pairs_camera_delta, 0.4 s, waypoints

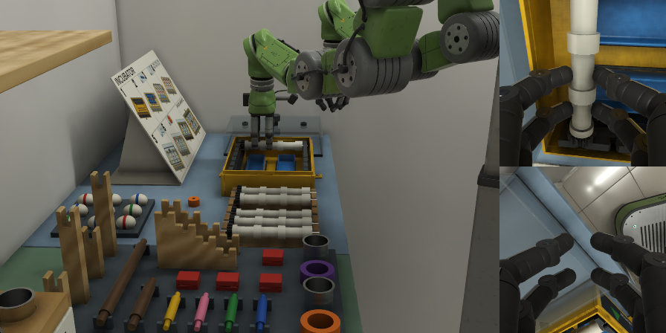R 233 -173 1626, 2 94 35, 75 22 -63, 14, tips 18 -15 147, 18 15 147, -18 15 146, -18 -15 146. L 35 -63 1511, 2 90 44, -9 44 -89, 15, tips 19 15 146, 18 -16 146, -18 -16 146, -18 15 146. Base. Camera 1363, -2 -94 -34

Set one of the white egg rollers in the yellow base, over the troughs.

R: position x=+0 y=+0 z=+0 grip=+1 thumb thumb_x=+0 thumb_y=+0 thumb_z=+0 index index_x=+0 index_y=+1 index_z=+0 middle middle_x=+0 middle_y=+0 middle_z=+0 ring ring_x=+0 ring_y=+0 ring_z=+0 | L: position x=+0 y=+1 z=+1 grip=+5 thumb thumb_x=+0 thumb_y=+3 thumb_z=+0 index index_x=+0 index_y=-2 index_z=+0 middle middle_x=+0 middle_y=-2 middle_z=+0 ring ring_x=+0 ring_y=+3 ring_z=+0
